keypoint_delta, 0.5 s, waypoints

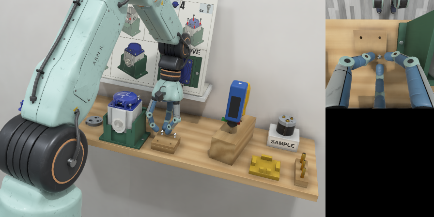R 34 548 940, -7 97 -21, -67 11 74, 22, tips 0 -20 147, 17 10 147, -16 9 146. Base. Camera 591, 3 46 89, 100 -6 0

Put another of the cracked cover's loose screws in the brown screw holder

R500486500503499497497500503t500500500i500500500m499500500 B500500500
